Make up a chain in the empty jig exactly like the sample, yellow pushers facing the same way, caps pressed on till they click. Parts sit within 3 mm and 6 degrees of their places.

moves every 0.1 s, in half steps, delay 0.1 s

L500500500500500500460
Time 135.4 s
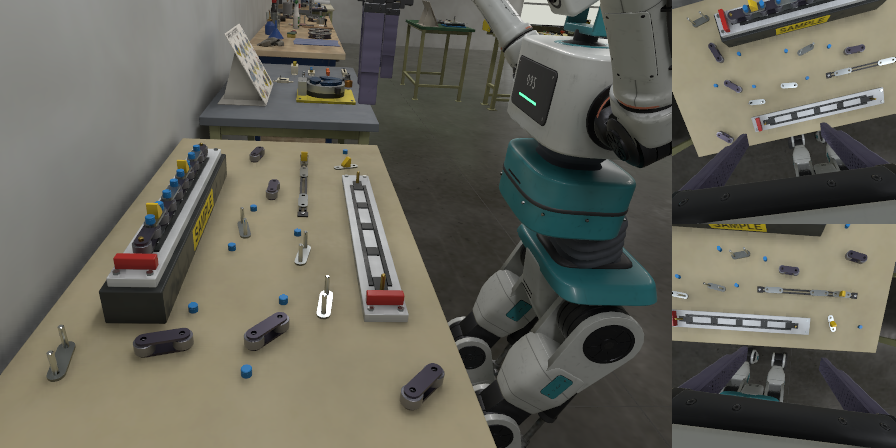C528 R532543512500600500504500600128e580488568 L516538430500600500504500600128e576485387

R497514514 L494518503500500500460
R493536539 L483544507500502500460
R487560568 L471576512500504500460e464536490
R482576587 L460602515500504500480
R481586596e517548567 L455614517500504500500e447556497
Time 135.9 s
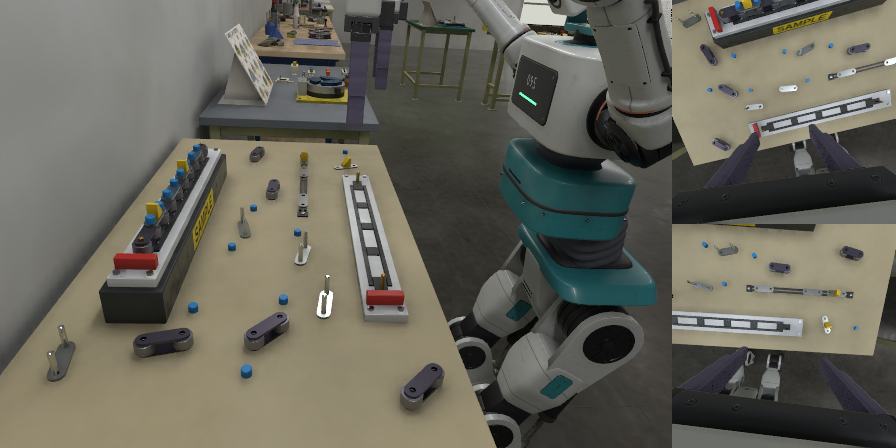C528 R529555525500600500504500600128e581495579 L511553432500600500506500600088e569492386

R482588599e520548562 L457618518500504500500e449558503
R484578587 L457618518502504501500
R488560566 L455616517501506503500
R493536539 L456616515501506503500
R499512515 L458616516500504500500
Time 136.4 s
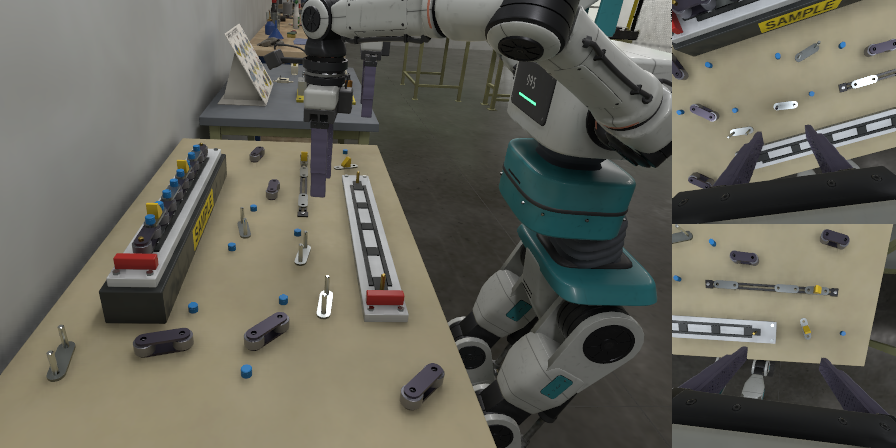C528 R526573545500600499504501600128e585505591 L500583437500600500510500599075e558505389

R501500503 L464600513500504500500
L477578509e477552510
L489548503
L496518500501500503500
hold
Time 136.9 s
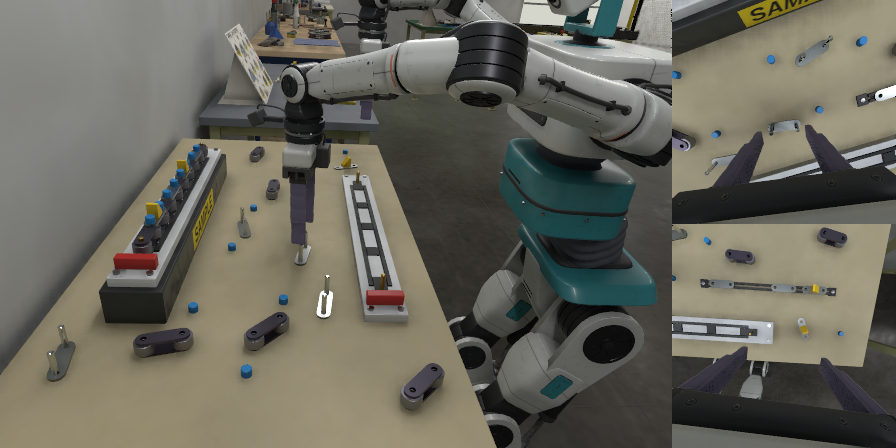C528 R526574546500600500504500600128e585506592 L493605440501600500513500599075e549520394

hold
L500502500
L502518501
L504534502
L502540501499500502500
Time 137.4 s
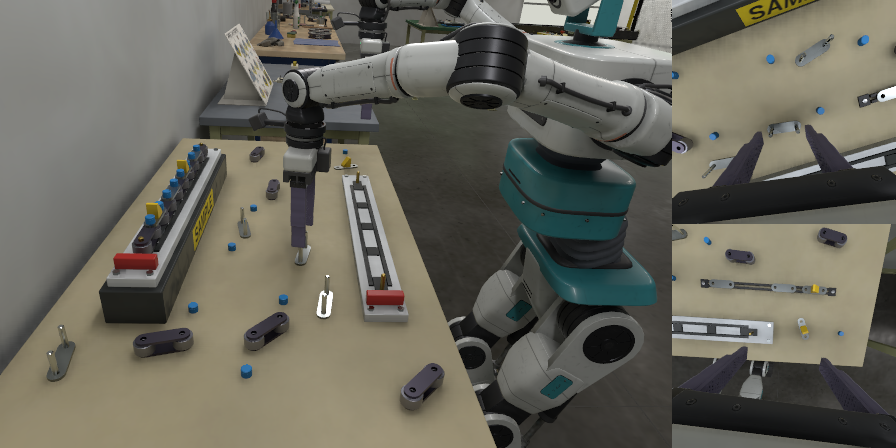C528 R526574546500600500504500600128e585506592 L493607440500600500513500599075e549520393

L500536500
L500524500
L500512500
hold
hold
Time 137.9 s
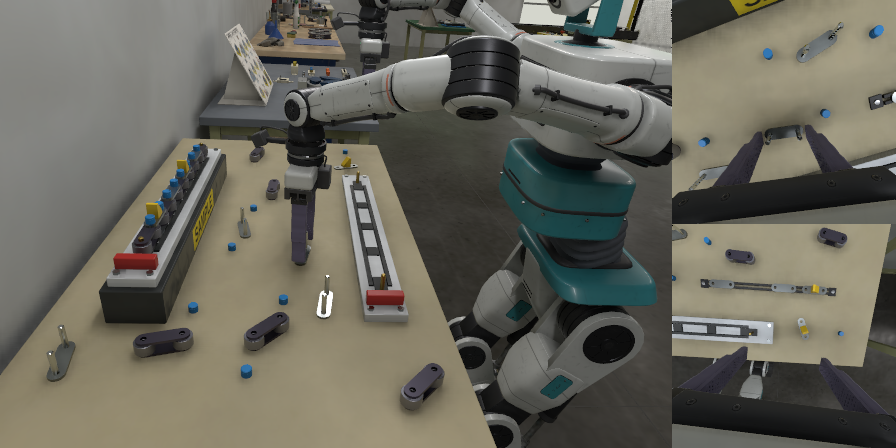C528 R526574546500600500504500600128e585506592 L493614440499600500513500599075e548524394

L500500500500500500471
hold
hold
hold
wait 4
L504476502
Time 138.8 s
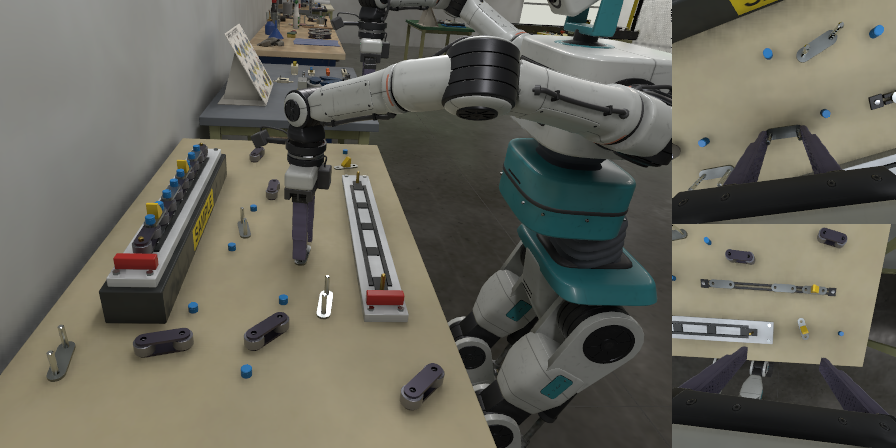C528 R526574546500600500504500600128e585506592 L493614440499600500513500599058e548524394

L513454505500498500500
R500500500 L537456515500494500500
L565468527501490498500e518458487
L592472536501486498500e523450485
L607474542500484500500e524452488
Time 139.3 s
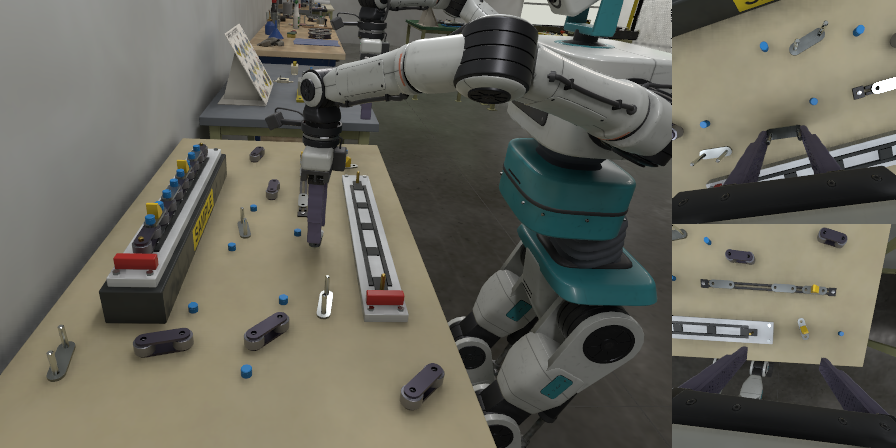C528 R526574546500600500504500600128e585506592 L504605444499600500507500600058e553513390

L600482538500484500500e521462495
L581494531501486498500e512476502
L551520520e499496506
L522540509502498496500e491512509
L507532504e492512507
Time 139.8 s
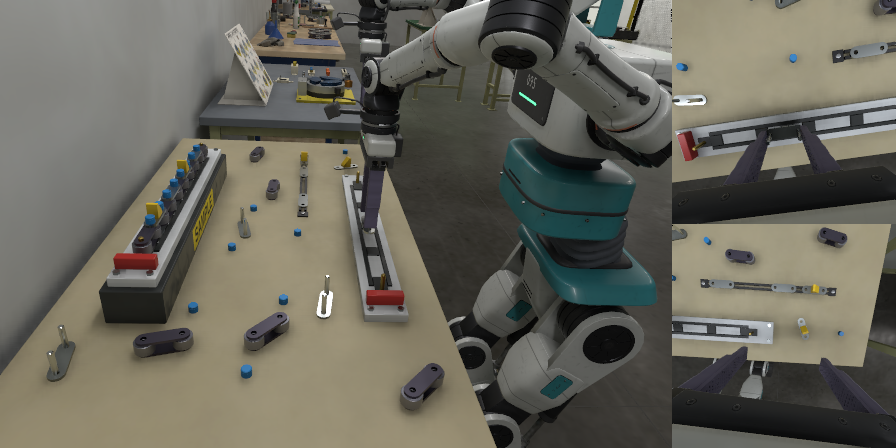C528 R526574546500600500504500600128e585506592 L525604452498600500496500600058e556507389

L499510502500500500500e496504503
L499498502
hold
L500500500
L501502498
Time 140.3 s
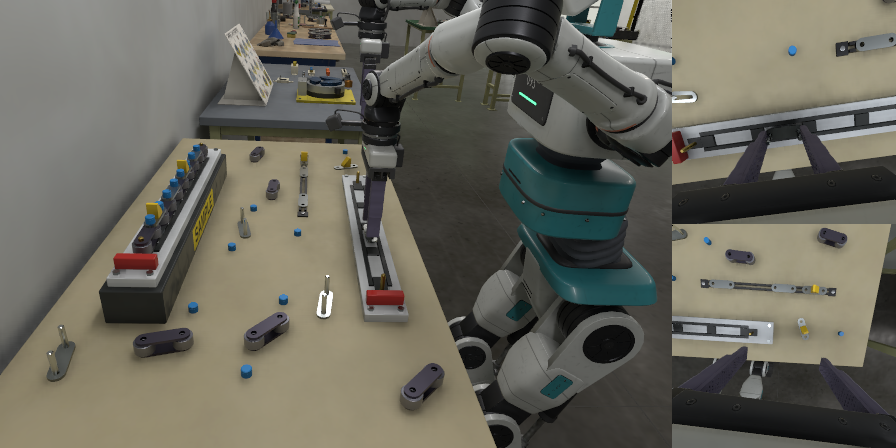C528 R526574546500600500504500600128e585506592 L526608452500600500496500600058e555509390

L501506498
L500508500
L500508500
L500508500
L500508500
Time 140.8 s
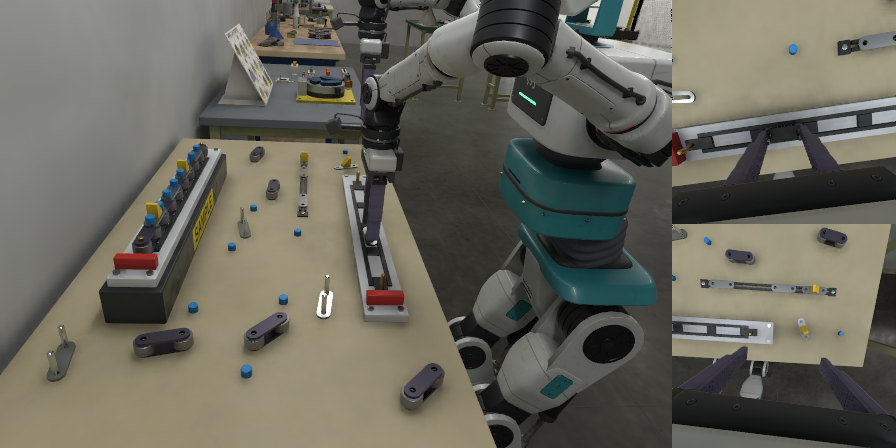C528 R526574546500600500504500600128e585506592 L526610452500600500496500600058e554509390

hold
L500502500
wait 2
L500502500501500498510
L500502500501500498508
hold
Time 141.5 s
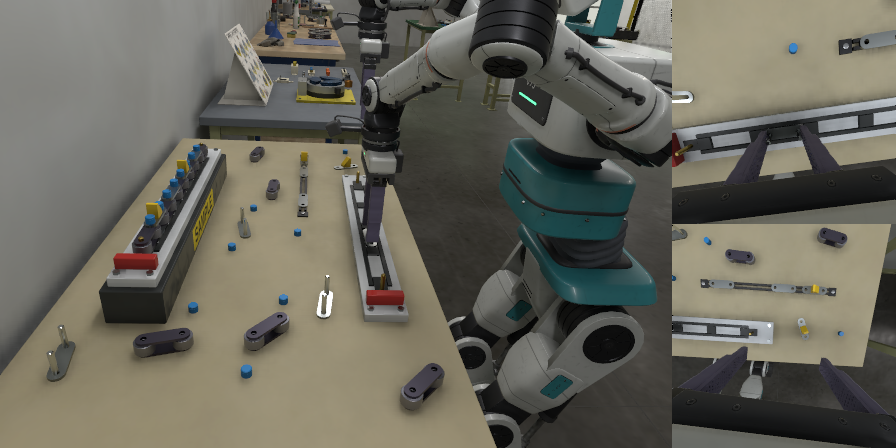C528 R526574546500600500504500600128e585506592 L526610452500600500496500600058e554510391

hold
hold
hold
hold
hold
L500468500
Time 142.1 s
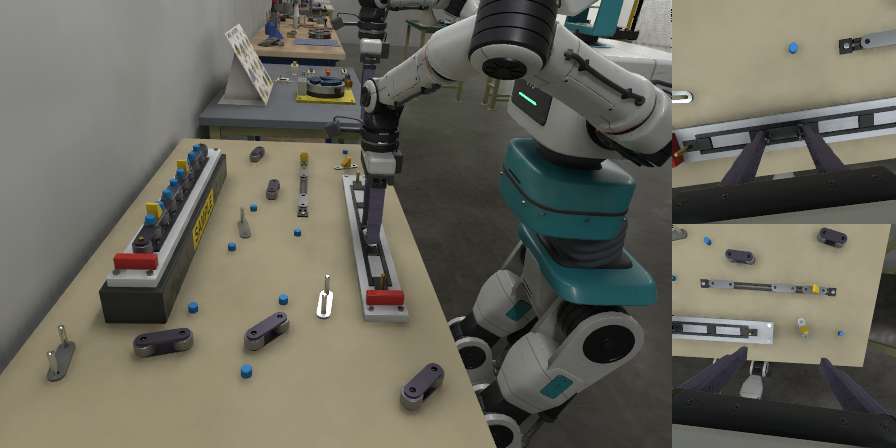C528 R526574546500600500504500600128e585506592 L526611452500600500496500600066e554510391

L499434497
L497410494
L493402483500500500509e532462483
L479424449498504499500
L466458414498506499500
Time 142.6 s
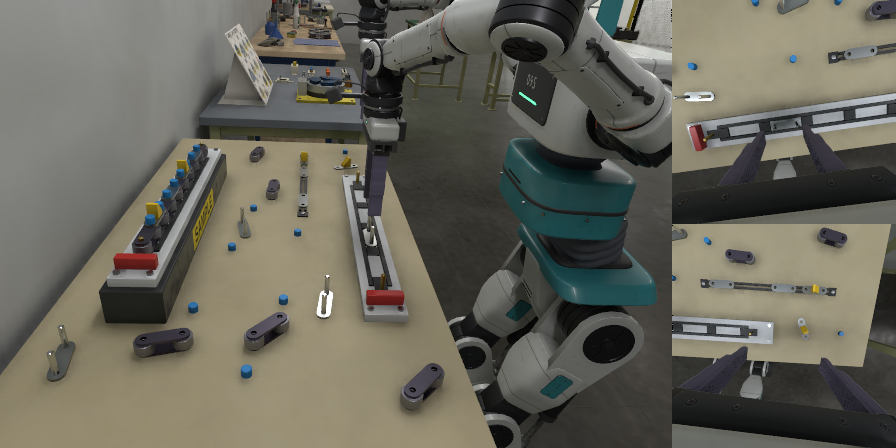C528 R526574546500600500504500600128e585507592 L525592450500600500496500600066e560503387

L458500395500506500500
L454530388500508500500e519532442
L453540387498508499500
L453540387497508501500e512550450
L458540395499508502500e511550456
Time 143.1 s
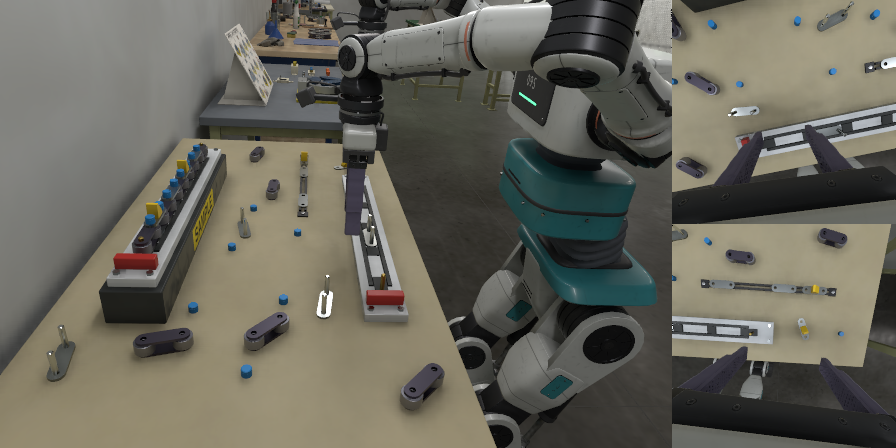C528 R526574546500600500504500600128e585506592 L512593419500600500503500600075e566513368

L462538408500506500500e509538471
L474540441497504501500e500536482
L488542471497502501500e498536487
L494526490e498522495
hold
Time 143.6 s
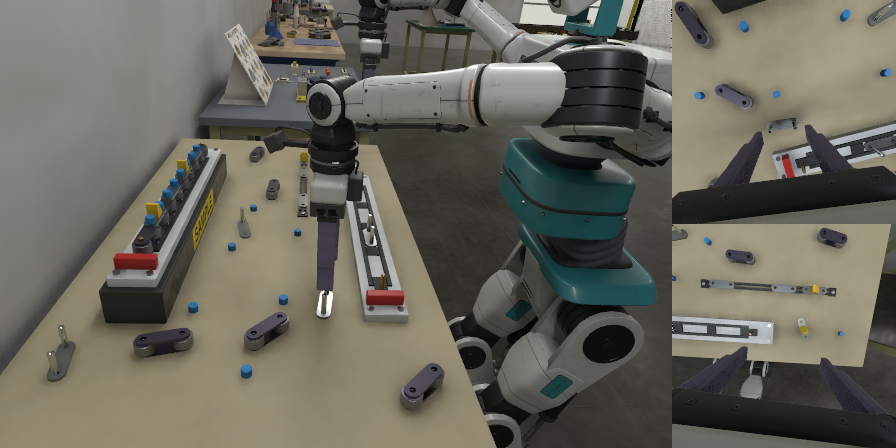C528 R526574546500600500504500600128e585506592 L505604402501600500508500600075e567522363

hold
hold
L502518501
L502536501
L500542500
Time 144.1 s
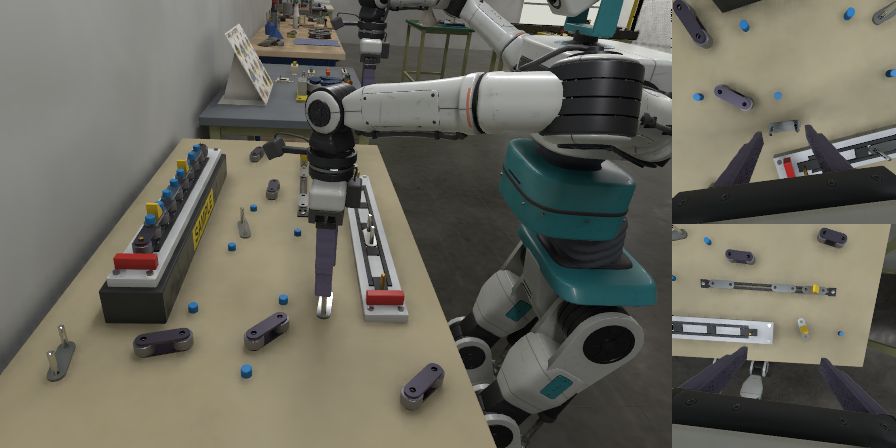C528 R526574546500600500504500600128e585507592 L505606402500600500508500600075e567523363

L499538502501500503500
L500526500
L500512500500500500500
hold
hold
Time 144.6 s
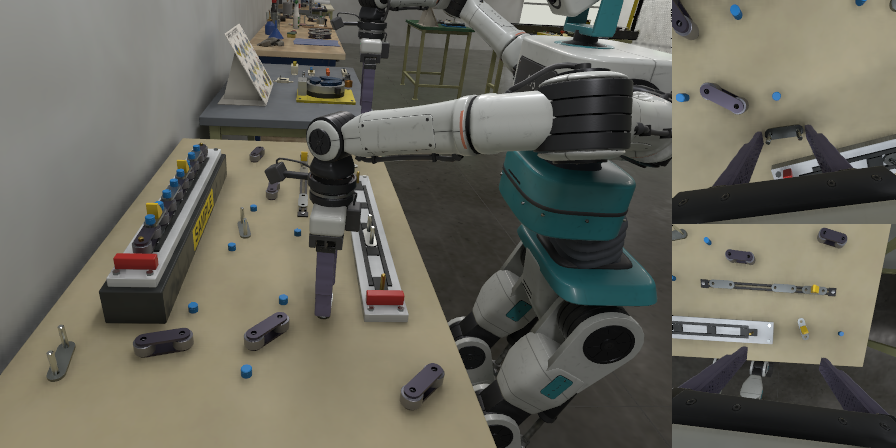C528 R526574546500600500504500600128e585507592 L505614402500600500508500600075e566526363

L500500500500500500471
hold
hold
hold
hold
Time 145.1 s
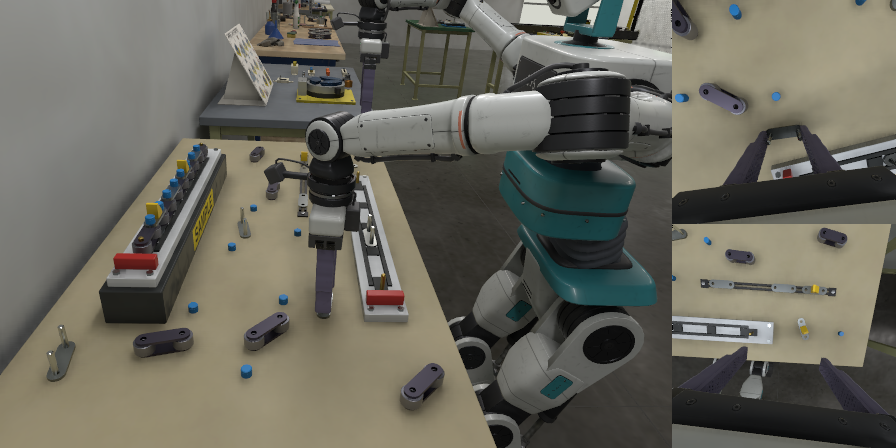C528 R526574546500600500504500600128e585507592 L505614402500600500508500600058e565527363

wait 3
L502468501
L508436506
L525428529500496500500
L547438554500492500500e513462500
L565448574500488500500e511460506
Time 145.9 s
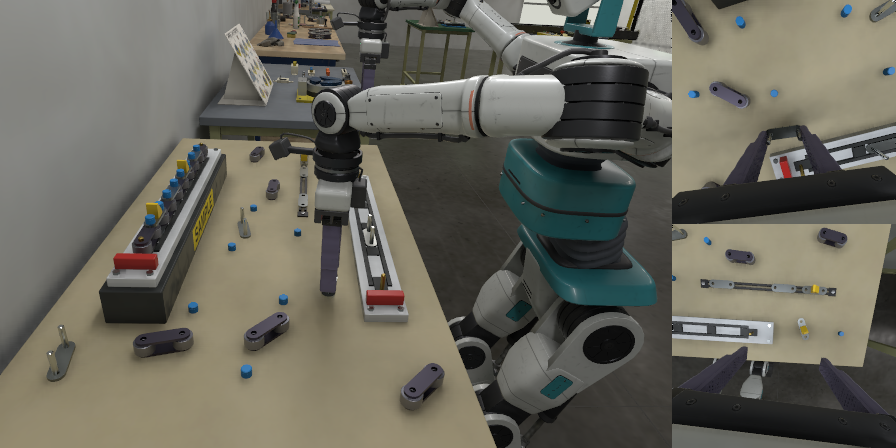C528 R526574546500600500504500600128e585506592 L509602407499600500506500600058e569520362

L576462587501488498500e503468511
L573496581501490498500e494482515
L559532564501490498500
L533558537
L511564513
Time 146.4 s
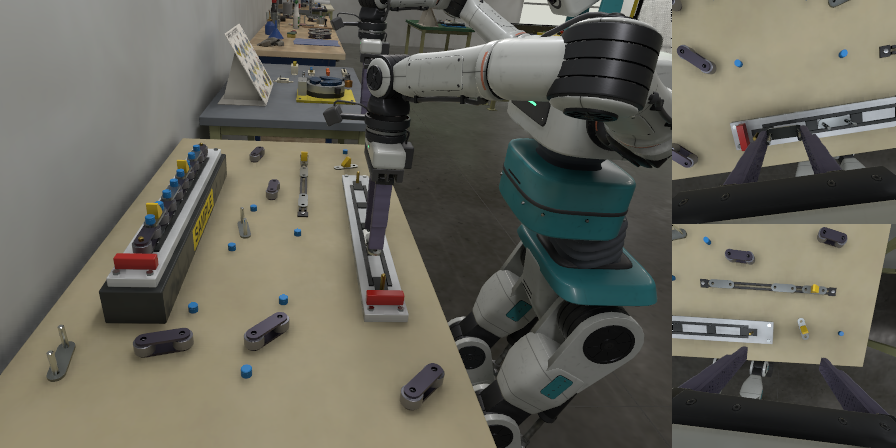C528 R526574546500600500504500600128e585507592 L527601426499600499495501600058e567517365

L503542504
hold
L500500500
hold
hold
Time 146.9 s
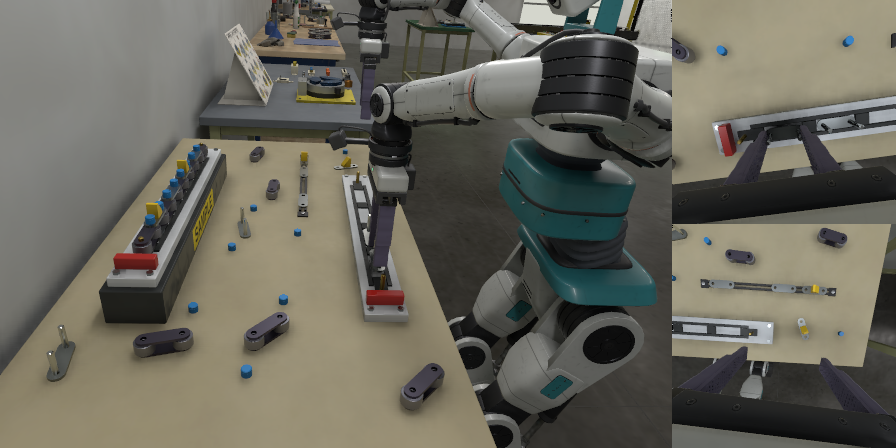C528 R526574546500600500504500600128e585507592 L527608427499600500495500600058e565519366

hold
L500502500
L498504499501500498500
L498506499
L500508500
L500508500
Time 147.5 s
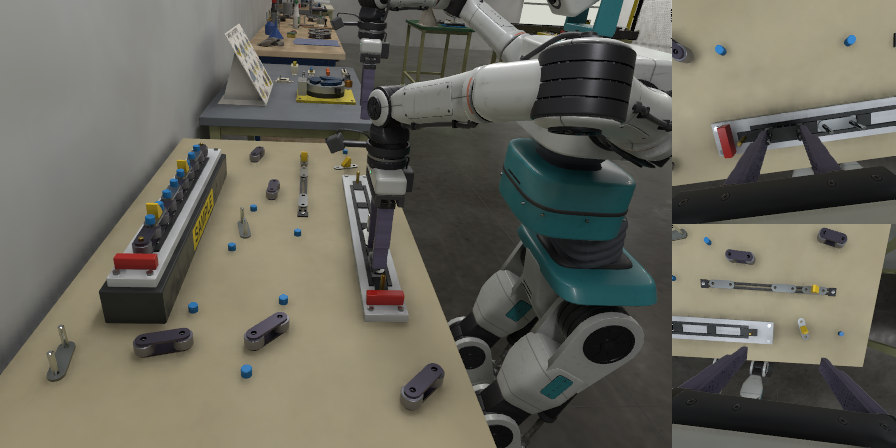C528 R526574546500600500504500600128e585507592 L527609427500600500496500600058e565520365

L500508500
L500506500
L500504500
hold
hold
L500500500
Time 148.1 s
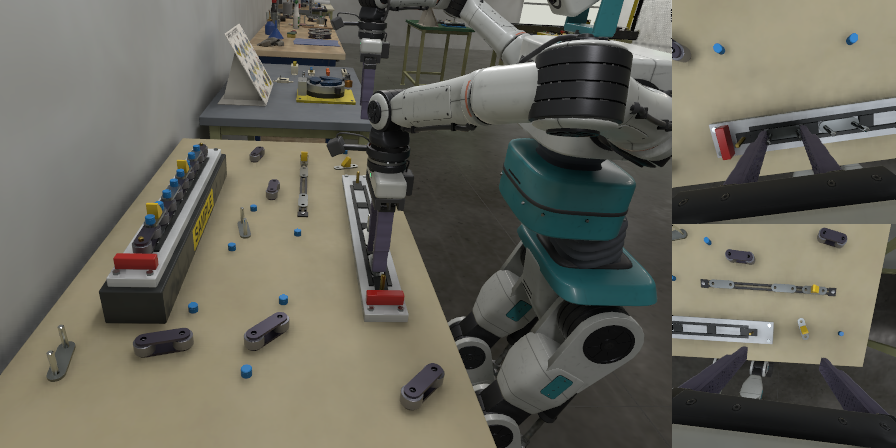C528 R526574546500600500504500600128e585507592 L527610427500600500495500600058e565520366

hold
hold
hold
L500500500500500500510
L500500500500500500508
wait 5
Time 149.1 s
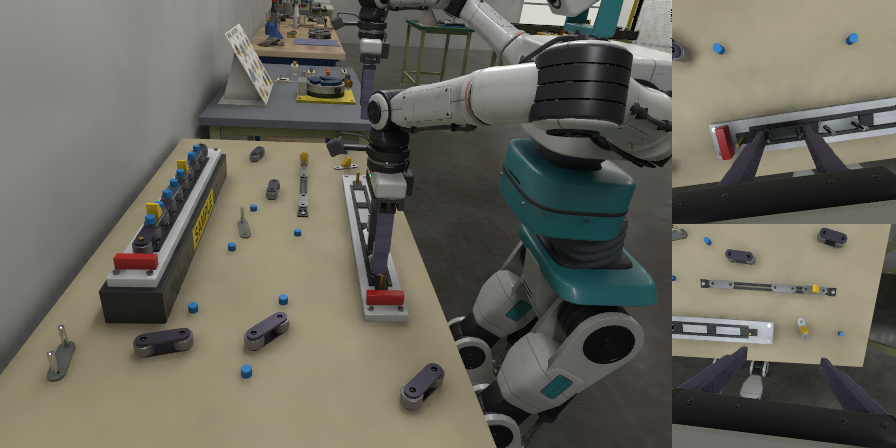C528 R526574546500600500504500600128e585507592 L527610427500600500496500600066e565520366

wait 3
L500468500
L498434499500498500500
L497408496500496500500
L491394491498490499509e520460501
L473398475499474497500e519460503
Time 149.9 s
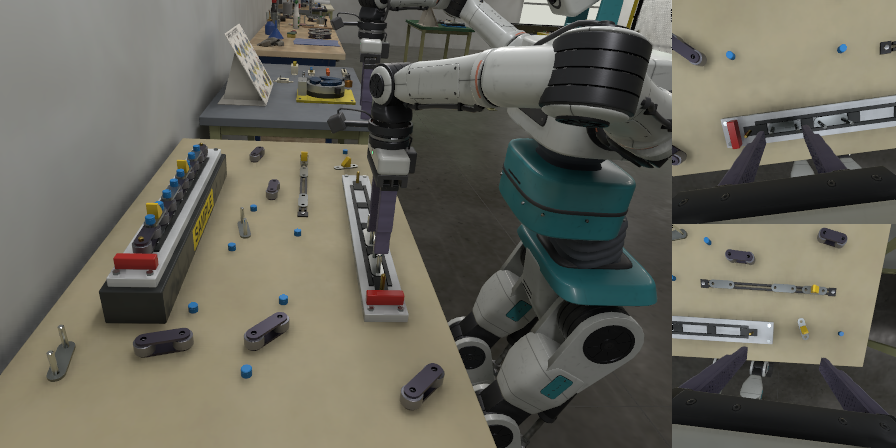C528 R526574546500600500504500600128e585507592 L526594426500600500493500600066e569514365

L452414455501454498500
L437442438500440500500
L431466433500434500500
L439480444498442499500
L456488459497458501500
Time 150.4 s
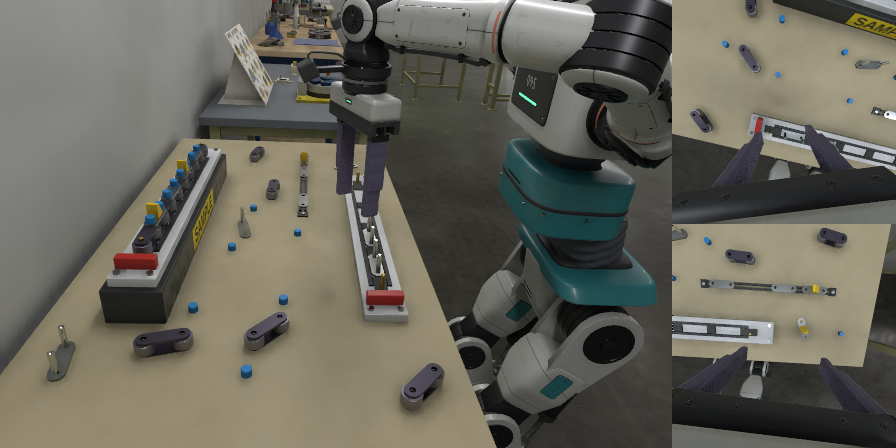C528 R526574546500600500504500600128e585507592 L511576412501600501446499584075e570510366

L478496477497478501500
L493500492
L498502499499500502500
hold
L500500500
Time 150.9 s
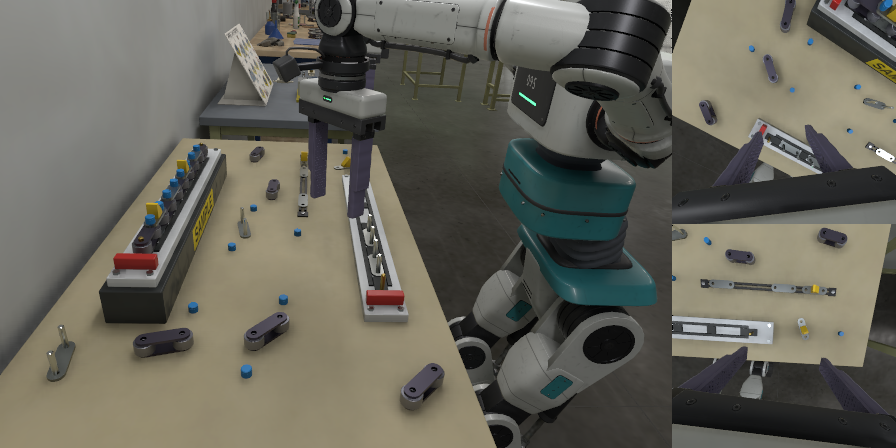C528 R526574546500600500504500600128e585507592 L507575408500600500434500575075e569510366

B500500501
B500500510
B500500527
R499500497 L501500498 B500500544
L502500496 B500500554
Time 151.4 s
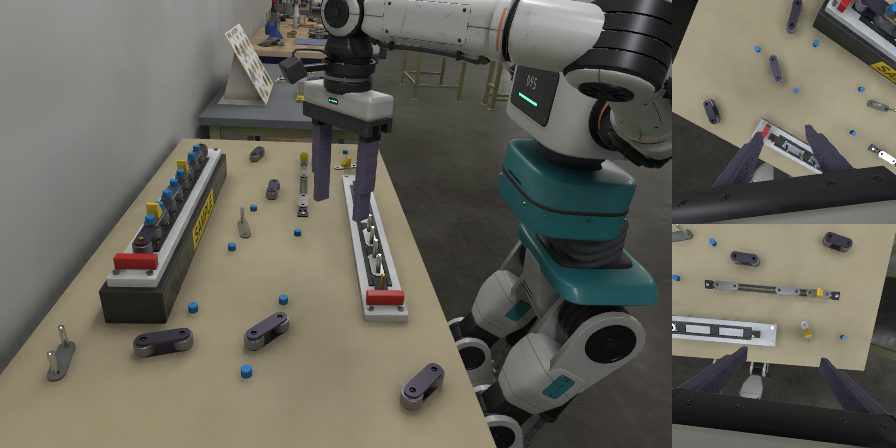C528 R522574540500600500498500600128e576507588 L511575401500600500430500572075e578510361

R499498497 B500500557
B500500552
L500500500 B500500539
B500500521
R501502503 L498500504 B504500506
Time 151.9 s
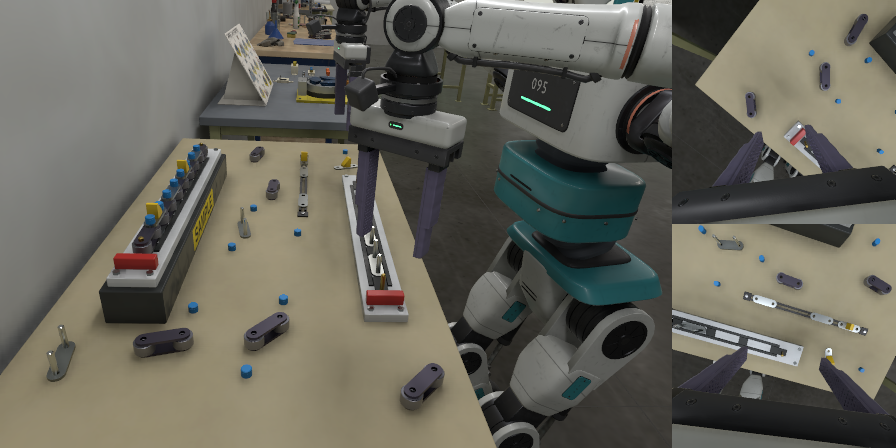C528 R512574517500600500480500598128e558506576 L527575378500600500418500557075e598510353

R500502504 B516500499
B531500499
B544500500
B550500500
B549500500
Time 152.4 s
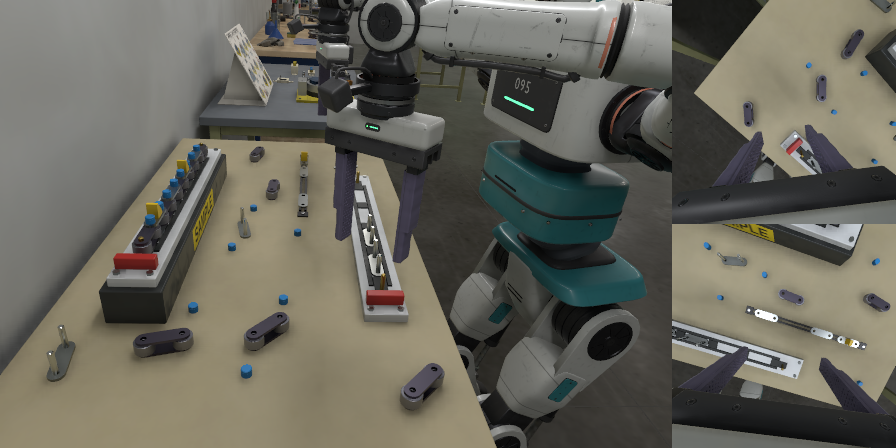C528 R497574514500600500479500598128e541507573 L512575376500600500418500557075e580510350

B540500501
B527500501
B511500499
B500500493
L504496502 B497500482
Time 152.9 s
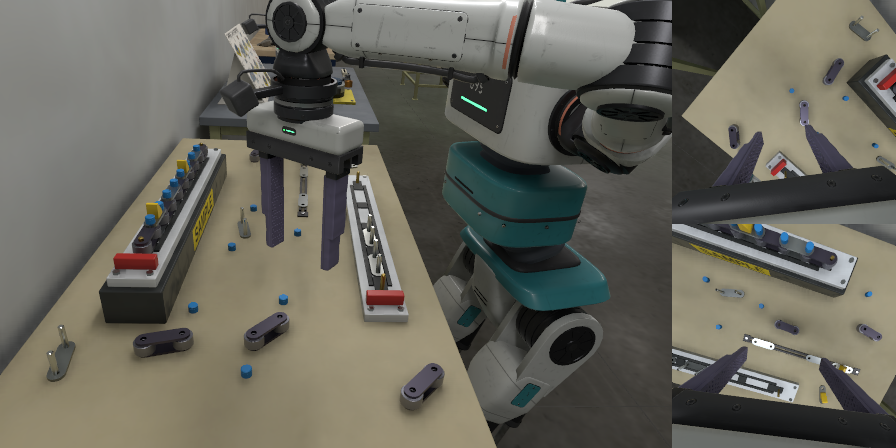C528 R481574511500600500480500598128e529507571 L496576372501600500418500558075e566510347

B499500470
R499502502 L495502502 B500500459
B501500448
R501498503 L501498503 B501500440
B500500434
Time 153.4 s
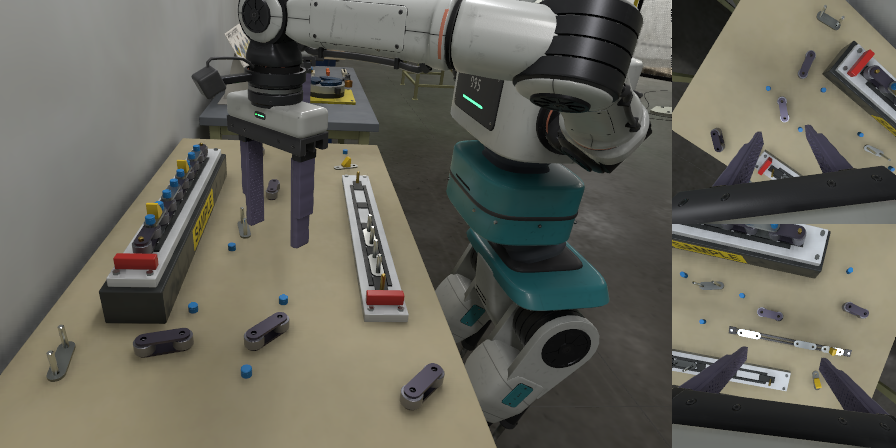C528 R490574530500600500495500600128e548507583 L483575391500600500428500569075e546510356

B500500429
R502500501 B500500426
L499500502 B500500426
B500500429
B500500433
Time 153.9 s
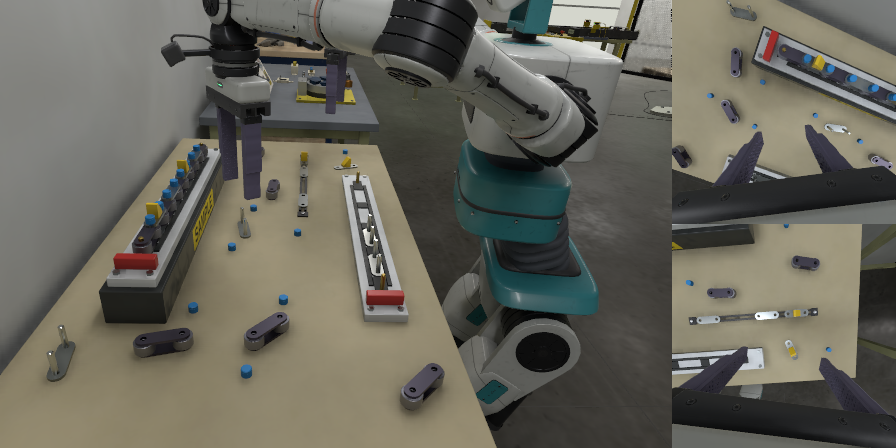C528 R512574560500600500523500597128e583507594 L466575428500600500450500587075e517510378

L501500498 B500500439
B500500448
B500500458
R499500497 L499500497 B500500468
B500500480
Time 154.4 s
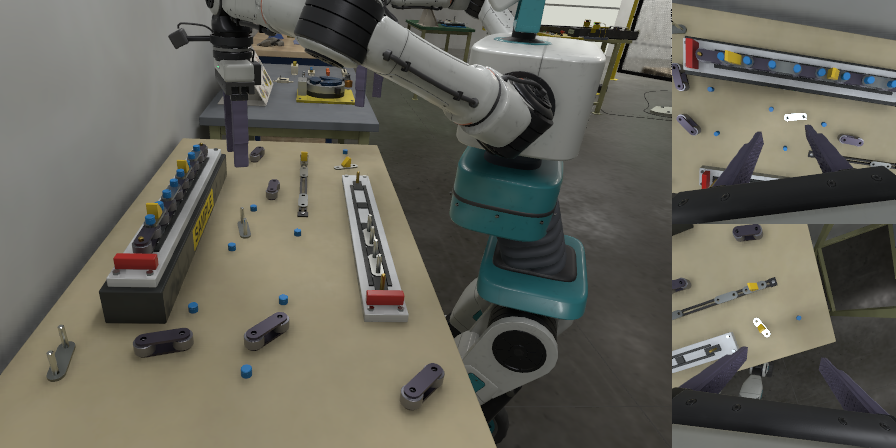C528 R533574577500600500542500591128e607507596 L461575457500600500469500595075e502510396

R498500499 B500500492
R496500498 L499500497e504494497
hold
hold
hold
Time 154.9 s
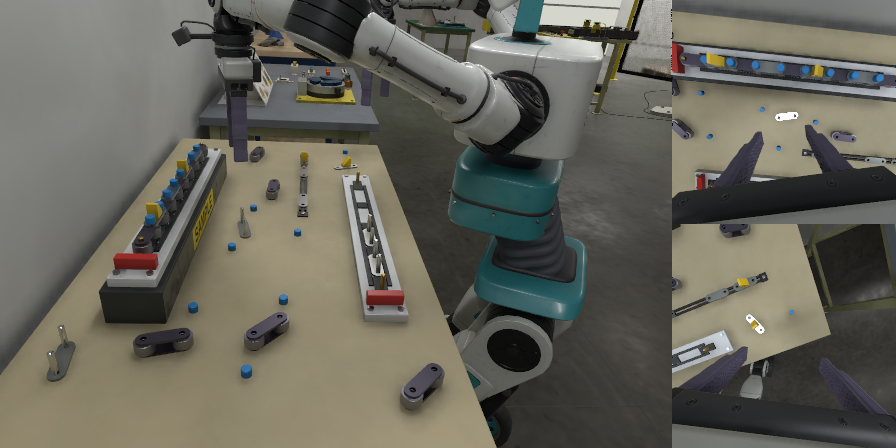C528 R535574579500600500544500590128e608507596 L461575460500600500471500596075e501509397

L501530503
L502566505
L501596507500502500500
L502612510e484536505
L503598508e486530509
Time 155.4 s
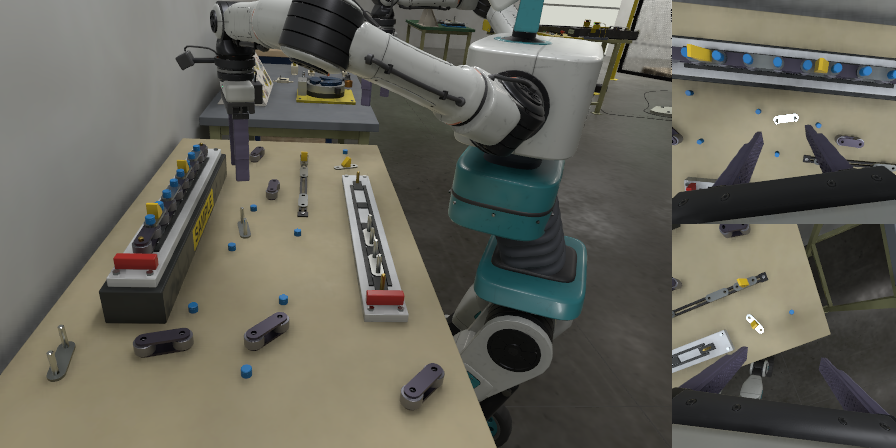C528 R535574579500600500544500590128e608507596 L461588461500600500472500596075e499514397

L502570505
L501538503
hold
hold
hold
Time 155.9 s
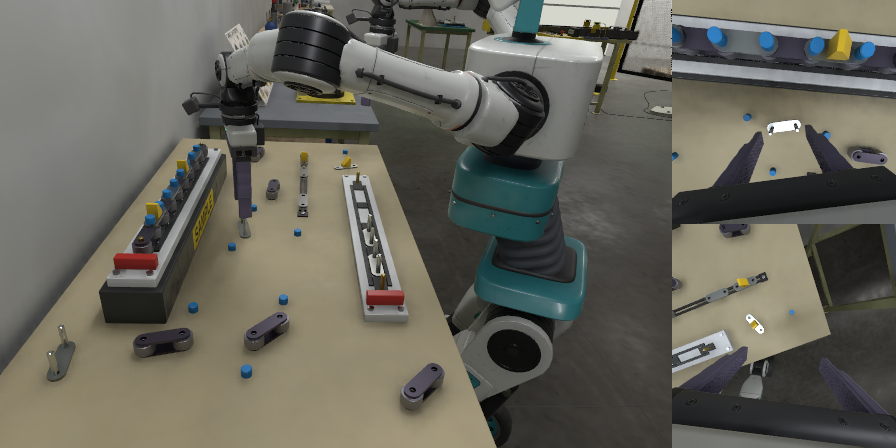C528 R535574579500600500544500590128e608507596 L462605463500600500472500596075e496520399

L500498500500502500500
L500502500
L500518500
L500534500
L500540500
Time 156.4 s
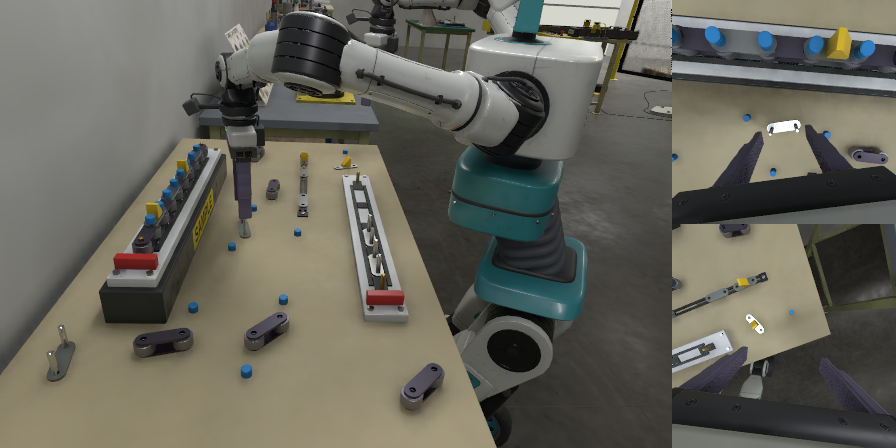C528 R535574579500600500544500590128e608507596 L462607463500600500473500596075e496521399

L500536500
L500524500
L500512500
hold
hold
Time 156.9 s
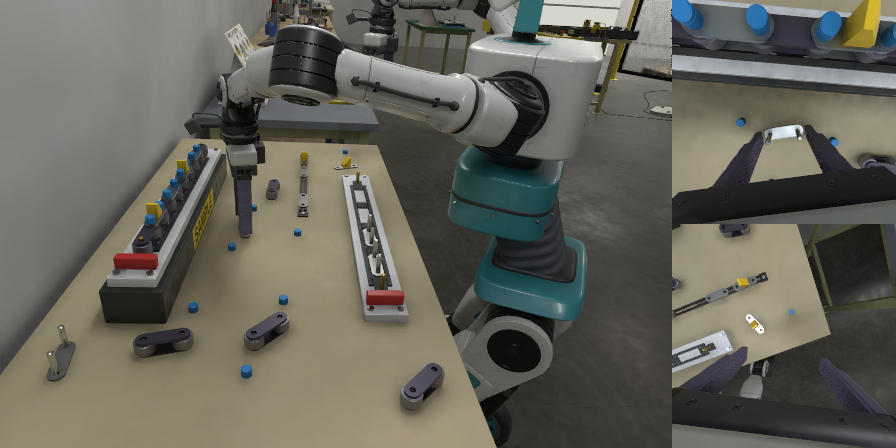C528 R535574579500600500544500590128e608507596 L462614463500600500473500596075e495524399

L500500500502500501471
hold
hold
hold
hold
